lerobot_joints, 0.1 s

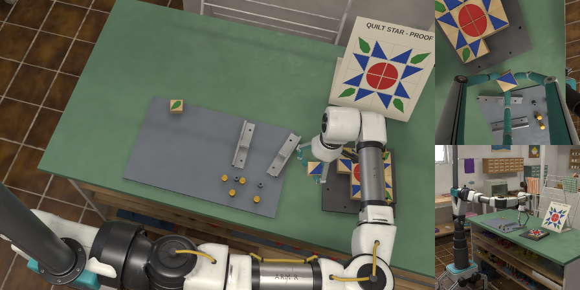R joints 73 83 -69 94 -93 90 56, 457 -487 85, 0 0 -100, -70 71 0, 40, tips 0 -27 199, 21 12 198, -25 14 199. Torso joints 326. Base. Camera -82 -333 1333, 39 10 -91, 25 -97 0
{"j1.pos": 72.7, "j2.pos": 83.2, "j3.pos": -69.4, "j4.pos": 94.2, "j5.pos": -92.6, "j6.pos": 90.5, "j7.pos": 55.8, "grip.pos": 23, "thumb_x.pos": 0.0, "thumb_y.pos": -27.4, "thumb_z.pos": 199.3, "index_x.pos": 21.0, "index_y.pos": 12.0, "index_z.pos": 198.2, "middle_x.pos": -24.5, "middle_y.pos": 14.1, "middle_z.pos": 199.2, "t1.pos": 325.6, "forward.pos": 0.0, "left.pos": 0.0, "turn_left.pos": 0.0}

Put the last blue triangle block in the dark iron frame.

{"j1.pos": 71.8, "j2.pos": 84.5, "j3.pos": -68.8, "j4.pos": 85.7, "j5.pos": -92.9, "j6.pos": 89.8, "j7.pos": 50.1, "grip.pos": 14, "thumb_x.pos": 0.0, "thumb_y.pos": -19.9, "thumb_z.pos": 197.0, "index_x.pos": 19.4, "index_y.pos": 10.5, "index_z.pos": 197.5, "middle_x.pos": -17.6, "middle_y.pos": 5.2, "middle_z.pos": 197.2, "t1.pos": 325.6, "forward.pos": 0.0, "left.pos": 0.1, "turn_left.pos": 0.0}
